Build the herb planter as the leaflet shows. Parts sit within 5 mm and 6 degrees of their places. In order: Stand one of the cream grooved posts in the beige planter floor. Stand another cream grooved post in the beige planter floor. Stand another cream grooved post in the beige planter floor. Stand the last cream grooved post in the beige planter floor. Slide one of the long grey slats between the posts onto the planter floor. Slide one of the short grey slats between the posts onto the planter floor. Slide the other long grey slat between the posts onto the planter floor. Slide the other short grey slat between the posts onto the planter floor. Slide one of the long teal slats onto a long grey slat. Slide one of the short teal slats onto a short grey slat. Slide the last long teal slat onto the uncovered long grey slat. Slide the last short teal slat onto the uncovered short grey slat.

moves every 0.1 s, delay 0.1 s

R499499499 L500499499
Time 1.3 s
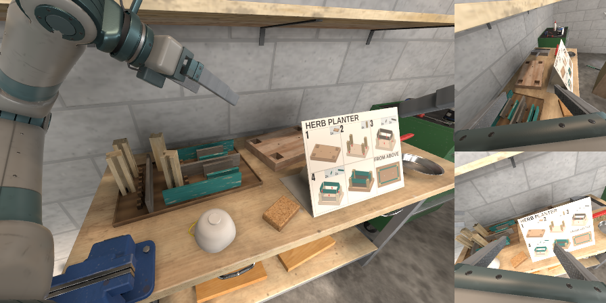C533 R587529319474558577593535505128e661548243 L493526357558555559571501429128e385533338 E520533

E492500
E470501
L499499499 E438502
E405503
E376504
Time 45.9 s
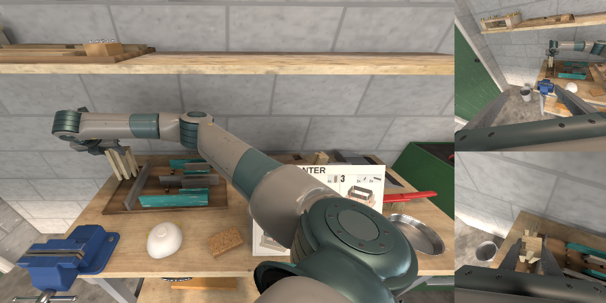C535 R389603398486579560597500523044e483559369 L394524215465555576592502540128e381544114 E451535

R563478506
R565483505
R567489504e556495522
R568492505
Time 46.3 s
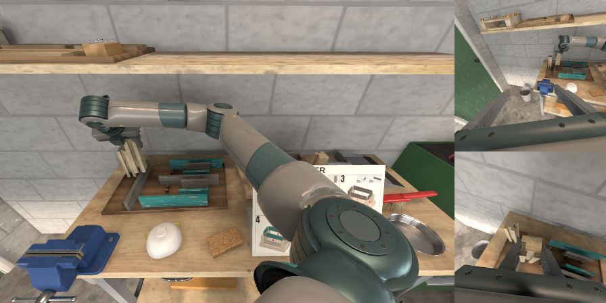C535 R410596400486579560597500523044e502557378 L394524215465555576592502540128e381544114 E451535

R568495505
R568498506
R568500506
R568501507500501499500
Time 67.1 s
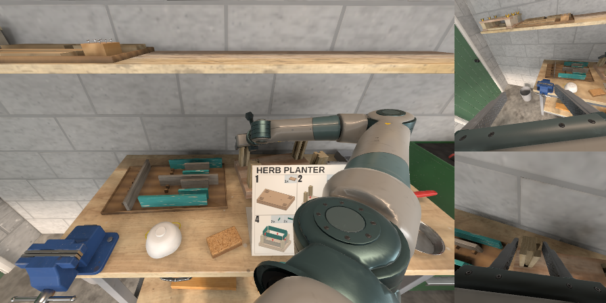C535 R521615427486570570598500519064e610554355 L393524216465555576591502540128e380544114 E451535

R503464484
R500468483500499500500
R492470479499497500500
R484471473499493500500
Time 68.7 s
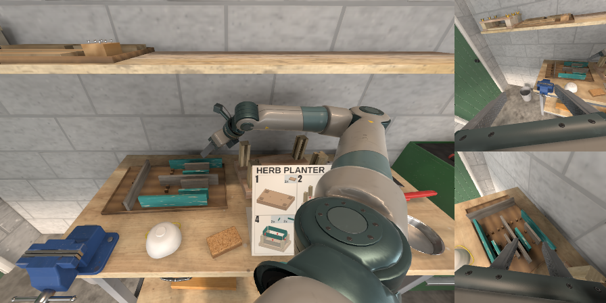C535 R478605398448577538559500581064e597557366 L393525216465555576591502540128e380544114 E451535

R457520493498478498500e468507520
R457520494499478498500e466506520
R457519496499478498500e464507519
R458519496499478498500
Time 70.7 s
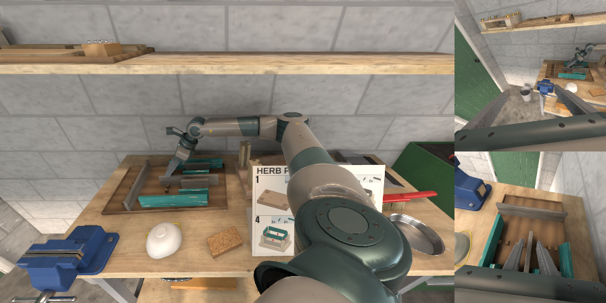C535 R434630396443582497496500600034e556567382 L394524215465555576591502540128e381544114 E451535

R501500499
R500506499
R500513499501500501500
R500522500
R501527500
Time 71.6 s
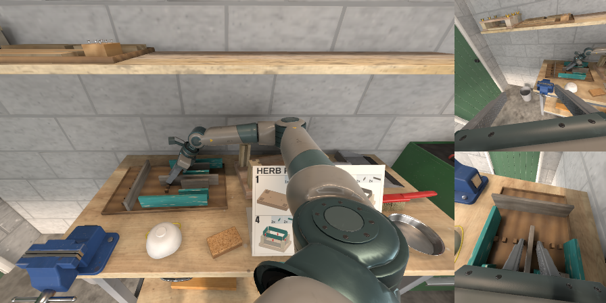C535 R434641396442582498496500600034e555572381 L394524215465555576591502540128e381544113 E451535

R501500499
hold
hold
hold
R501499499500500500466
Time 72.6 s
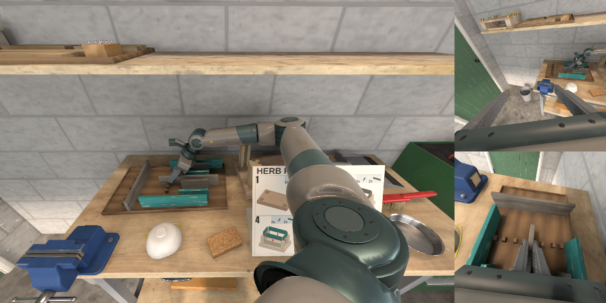C535 R434642396442582498496500600011e555572381 L394525215465555576591502540128e381544113 E451535

R501484500
R501470499
R501459499
R501455500
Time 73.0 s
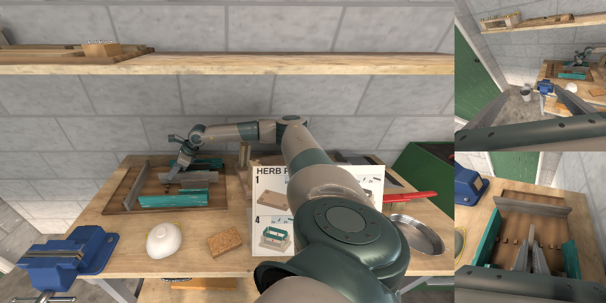C535 R434633396442582498496499600011e556569381 L394525215465555576591502540128e381544113 E451535

R504458502
R513460509
R525461517
R540464522500499499500
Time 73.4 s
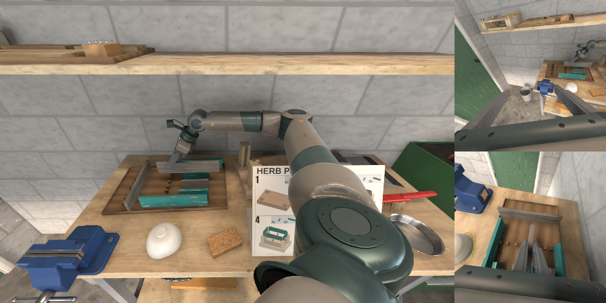C535 R438619399442582498496499600011e560564381 L394525215465555576591502540128e381544113 E451535

R550468522500498500500
R557475518500497500500
R560480514500497500500
R562483508500497499500
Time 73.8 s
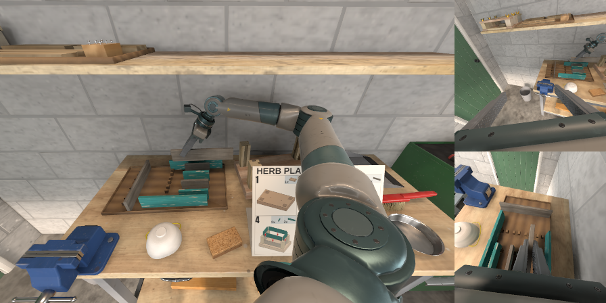C535 R456609406442582497493499600011e575560377 L394524215465555576592502540128e381544113 E451535

R564485504500497499500
R565486499500497500500
R565487496499497500500
R565488493499497500500
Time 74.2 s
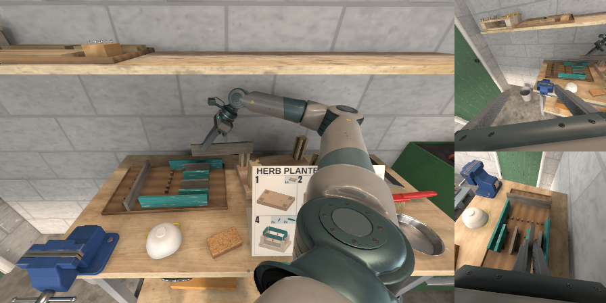C535 R479605406442581495490499599011e592557369 L393524215465555576592502540128e381544113 E451535

R564488491500496499500
R564488488500496499500
R563489485e542494467
R563489484499497500500e540496464
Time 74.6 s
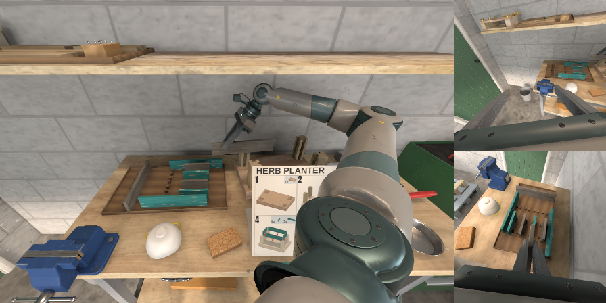C535 R502601403443582493486499599011e608554357 L393524216465555576592502540128e380544113 E451535

R563489482500497500500e538498462
R563490481500496499500
R562491479500497499500
R559491479
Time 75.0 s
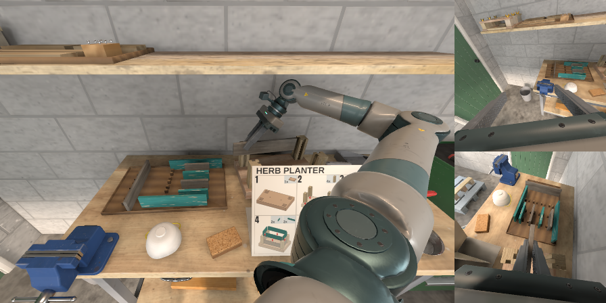C535 R524597397443582491482499598011e621553343 L393524216465555576591502540128e380544114 E451535

R555492479499498500500
R546495481e521501468
R536499485
R522505490500500499500
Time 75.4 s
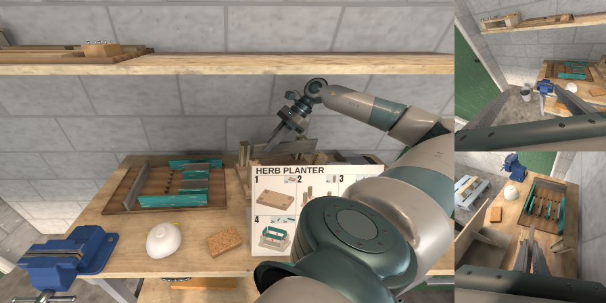C535 R541596391443581489481499598011e630553331 L393525216465555576592502540128e380544114 E451535

R510509495
R502507498
hold
hold
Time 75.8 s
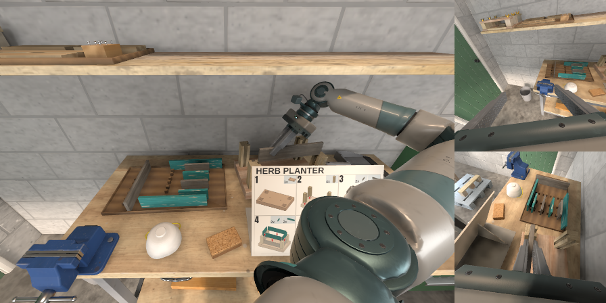C535 R544599390443582489481500598011e631553328 L393525216465555576591502540128e380544113 E451535

hold
R501500499
R501502500
R501505500
R500508500
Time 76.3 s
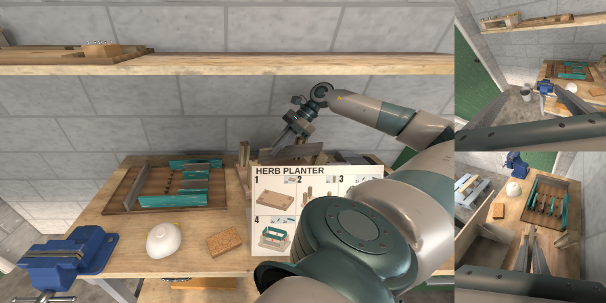C535 R544600390443582489481500598011e631553328 L393525216465555576591502540128e380544114 E451535

R500513499
R500519498
R501526498
R501533499
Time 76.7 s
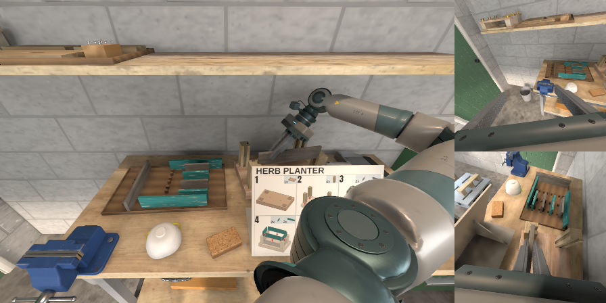C535 R543606390443582489481500598011e631553328 L393525216465555576591502540128e380544114 E451535

R501538500e499505502
R501541500e500506501
R500540499
R500537499
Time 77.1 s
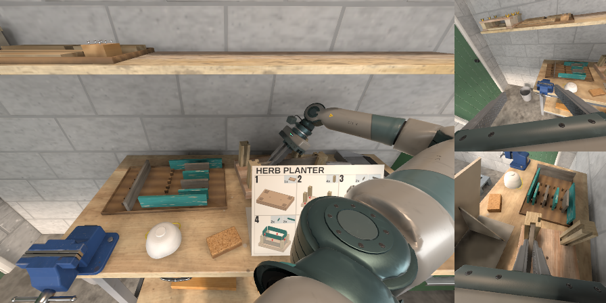C535 R544620390443582489481500598011e631554329 L393524216465555576591502540128e380544114 E451535

R501530499
R501524499
R501516499
R500511499
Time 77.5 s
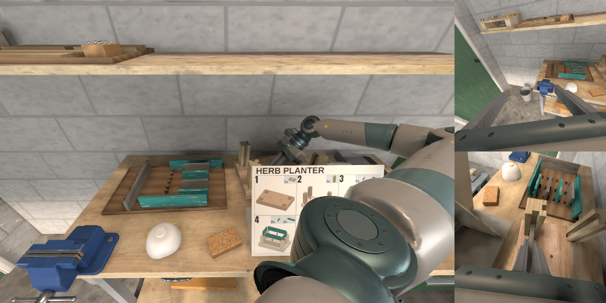C535 R544630390443582489481500598011e630555330 L393524216465555576591502540128e380544114 E451535

hold
hold
hold
hold
R500501499500500500523
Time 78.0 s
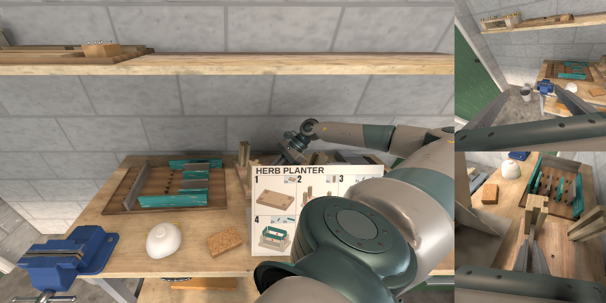C535 R544631390443582489481500598011e630555331 L393524216465555576591502540128e380544114 E451535

hold
hold
hold
R501497499
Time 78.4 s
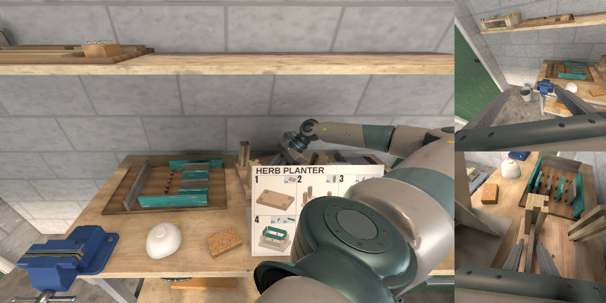C535 R543632390443582489481500598034e630555330 L393524216465555576591502540128e380544114 E451535

R501491499
R501483499
R500467499e502500496
R498454500e501499497
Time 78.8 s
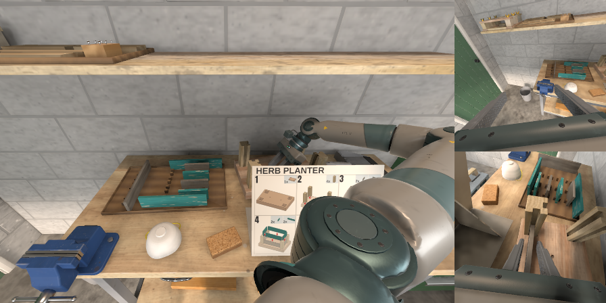C535 R544628390443582489481500598034e630555329 L393524216465555576591502540128e380544114 E451535

R493444504e498498503
R486443508e494497510
R472451510500501500500
R459462510
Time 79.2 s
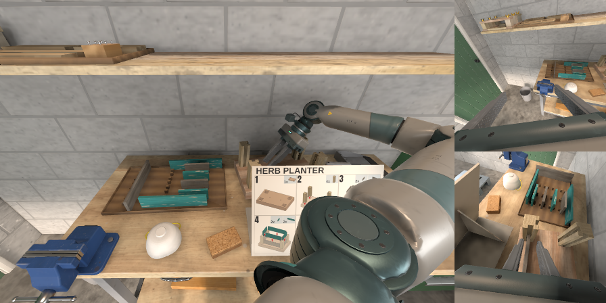C535 R540610392443582490481499598034e629554332 L393525216465555576591502540128e380544114 E451535

R447476508500502499500
R439487504500503499500
R435497500500504499500
R434502497500503499500
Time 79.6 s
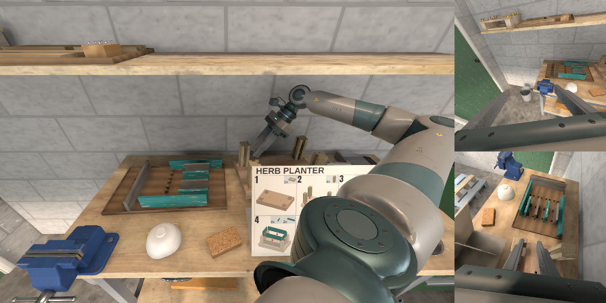C535 R522602395444583491484500599034e620553345 L393525216465555576591502540128e380544113 E451535

R434507495501503499500
R434511494501503499500
R436515493501504499500
R437517492500504500500
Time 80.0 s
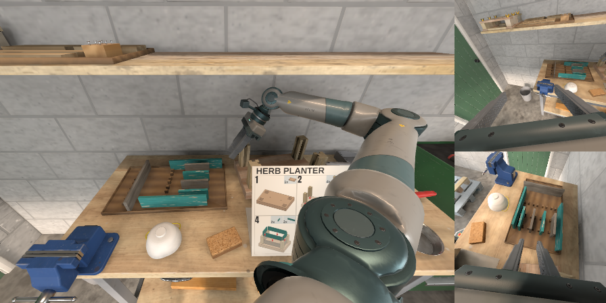C535 R498605393446584493488500599034e607555358 L393525216465555576591502540128e380544114 E451535

R438519493500504500500
R439523493500503499500
R441527493501503499500
R444531494e454512526
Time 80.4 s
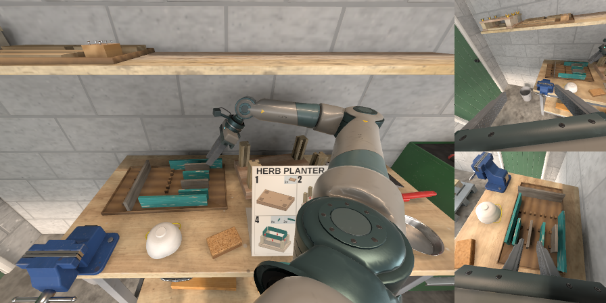C535 R476613391447585495492501600034e590559370 L393525216465555576591502540128e380544113 E451535

R456533494e460509520
R468532496e469508514
R484527498e483508507
R494519499
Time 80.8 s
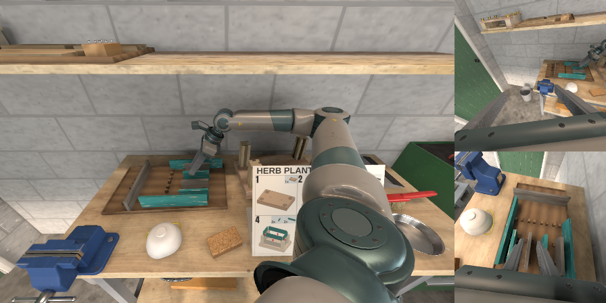C535 R461624389447585497493500600034e579561375 L393524215465555576591502540128e380544114 E451535

R500510499
hold
hold
hold
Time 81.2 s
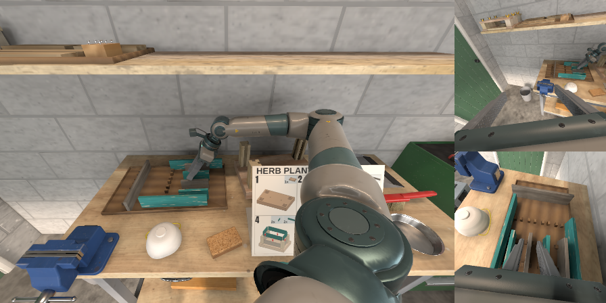C535 R460628389447585497493500600034e579563376 L393524215465555576591502540128e380544113 E451535

R500505500500501500500
R500513500
R500522499
R500527499
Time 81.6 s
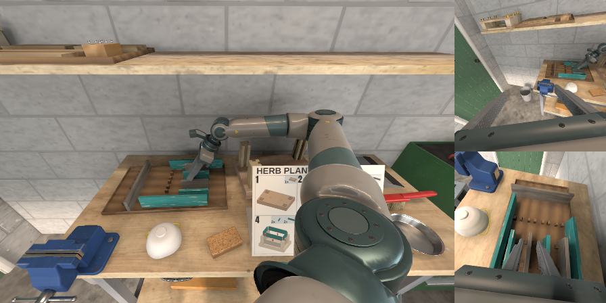C535 R459631389447585497494500600034e578564376 L393524215465555576591502540128e380544114 E451535

R500524500500500500500
R501517500
R501508500
hold
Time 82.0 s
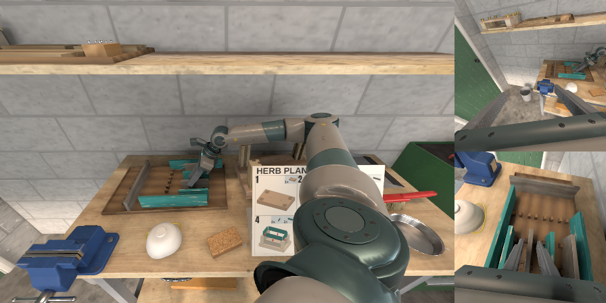C535 R459639389447585497494500600034e577566376 L393524215465555576591502540128e381544113 E451535

hold
hold
R501499499500500500466
hold
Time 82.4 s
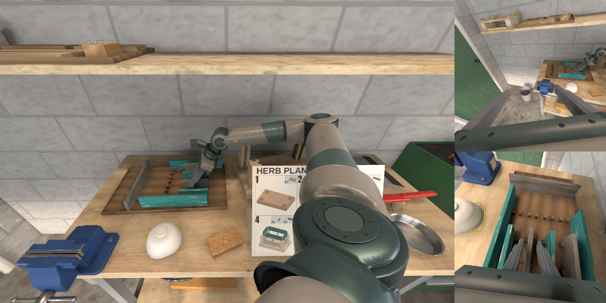C535 R459640389447585497494500600029e577566376 L393524215465555576591502540128e380544114 E451535

hold
hold
R501498499
R500493499
R500485499
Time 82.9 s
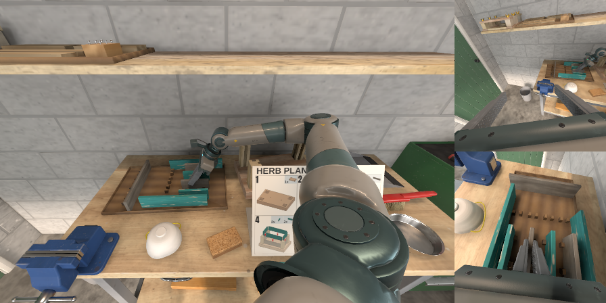C535 R459640389447585497494500600011e577566376 L393524215465555576591502540128e380544113 E451535

R501475499
R503467499500501500500
R507459497500504500500
R512455493500509500500
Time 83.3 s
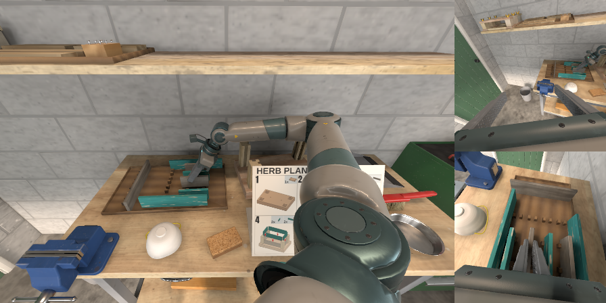C535 R460631389447585498495500600011e579563375 L393524215465555576591502540128e381544113 E451535

R516457489500514500500
R518463486500519500500
R519468485500521500500
R521472485500522500500
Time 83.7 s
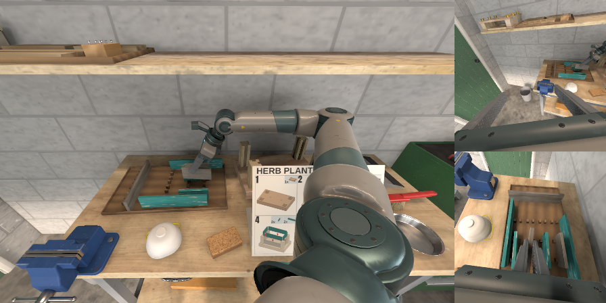C535 R465617386448585507513500599011e586559372 L393524215465555576591502540128e380544114 E451535

R524475487500522500500
R526477489499522500500
R530479493499522500500
R533481497500522500500
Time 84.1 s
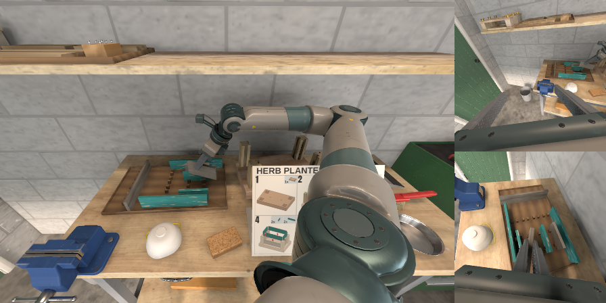C535 R473608381451585521540500592011e592557369 L393524216465555576591502540128e380544114 E451535

R535484502500522500500
R536485506500522500500
R536487511500522500500
R536488513500522500500
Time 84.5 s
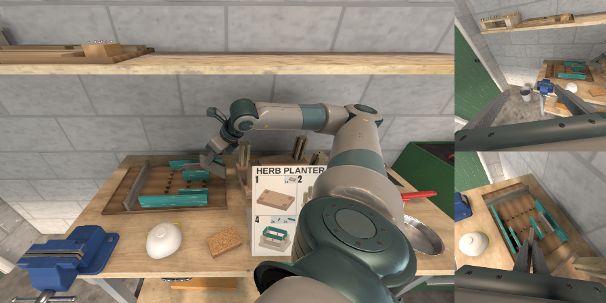C535 R486602383458585534563500578011e598555365 L393524216465555576591502540128e380544114 E451535

R535490516500522500500
R535490518500522499500
R534492520500522499500
R534492522500523499500
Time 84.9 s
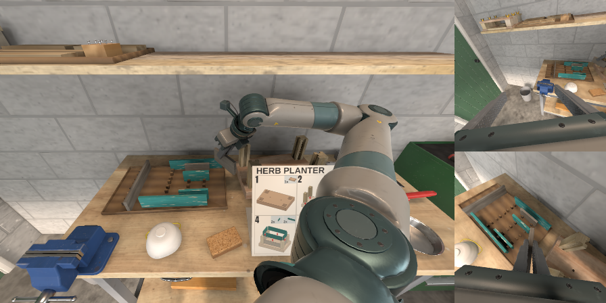C535 R498599389469585543582500558011e603554362 L393524216465555576591502540128e380544114 E451535

R533493523501523500500
R534493523501522500500
R536493526501521500500
R538493530500519500500
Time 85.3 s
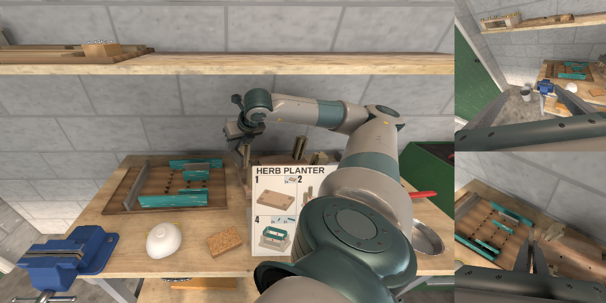C535 R510597397482585550594500533011e606554359 L393524216465555576591502540128e380544114 E451535

R537495532500514500500e513501490
R532497529e514502489
R524500521
R515502513
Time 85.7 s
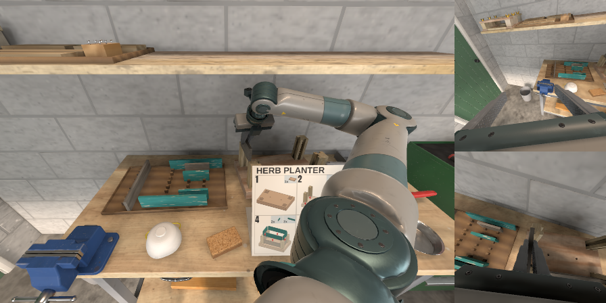C535 R522595408490585552598500518011e611554355 L393524216465555576591502540128e380544114 E451535

hold
R502501502
hold
R500499499
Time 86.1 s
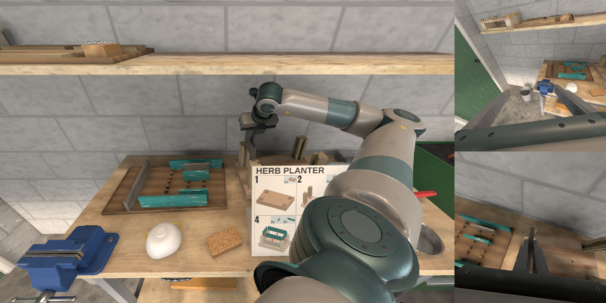C535 R524596411490585552598500519011e612554354 L393524216465555576591502540128e380544114 E451535

hold
hold
hold
R501500499
R501502499
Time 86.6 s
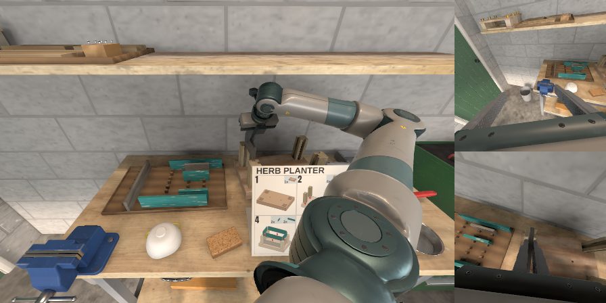C535 R524596410490585552598500519011e612554354 L393524216465555576591502540128e380544114 E451535

R501505498
R501508498
R501513499
R501519499
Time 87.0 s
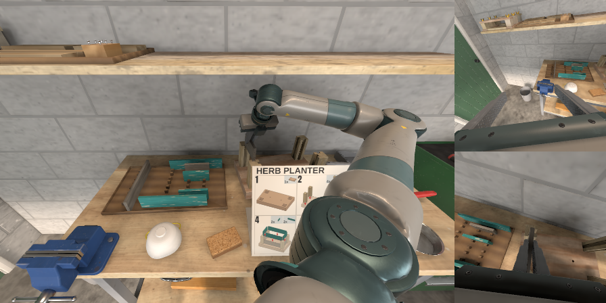C535 R524599410490584553598500519011e612554353 L393524216465555576591502540128e380544114 E451535

R501527499
R501533499500500500500
R501539498
R501541498
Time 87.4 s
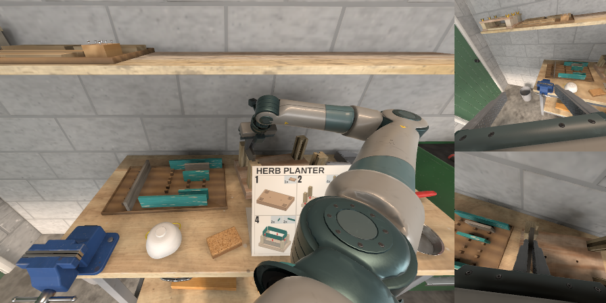C535 R525609410490585552598500519011e613554353 L393524216465555576591502540128e380544114 E451535

R500540499
R500537499
R500531499
R501524498
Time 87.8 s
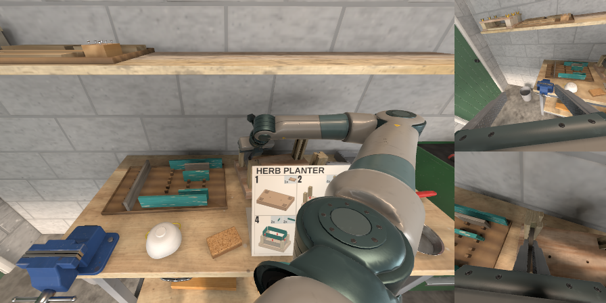C535 R524623410490585552598500519011e612555353 L393524216465555576591502540128e380544114 E451535

R501516499
R501511499
hold
R500501499
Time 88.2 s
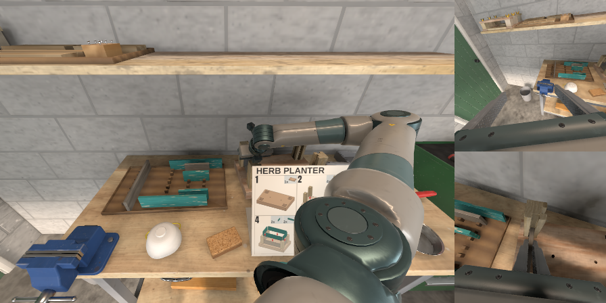C535 R525629410490585552598500519011e612555354 L393524216465555576591502540128e380544114 E451535

hold
hold
R501500499500500500523
hold
hold
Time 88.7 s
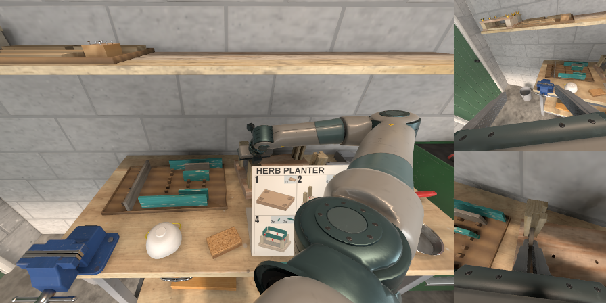C535 R525630410490585552598500519029e612555354 L393525216465555576591502540128e380544114 E451535

hold
R500495499
R500488499
R500479499
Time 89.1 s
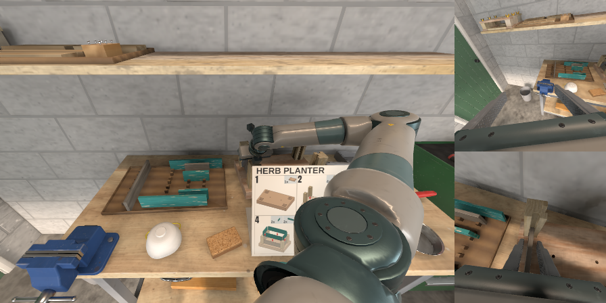C535 R525629410490585552598500519034e612555354 L393524216465555576591502540128e380544114 E451535

R500471499
R495468498
R485470497
R469472495
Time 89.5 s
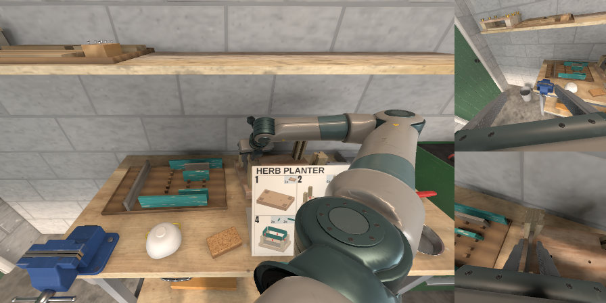C535 R523619410490585552598500519034e611554354 L393524216465555576591502540128e380544114 E451535

R454473494
R444474492500501500500
R438477491501501500500e440504542
R436481490501502500500e434501540 Le500500501
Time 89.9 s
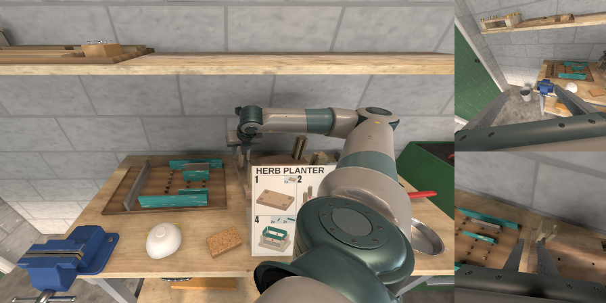C535 R507610408490585552598500518034e595557367 L393525216465555576591502540128e380544113 E451535

R436484491502502500500
R436488492502503500500
R434491492503503501500
R433497493
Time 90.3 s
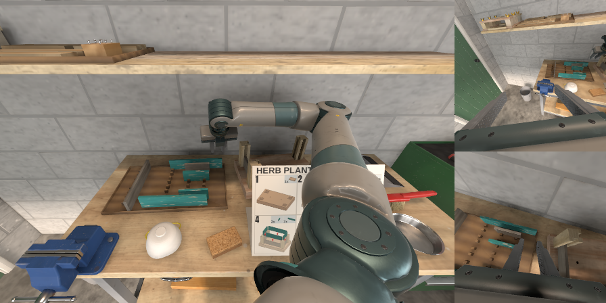C535 R484605405492584554599499515034e570556379 L393524216465555576591502540128e380544114 E451535

R433501494502502501500
R434504495502502500500
R434507496503503500500
R435511497e429504503
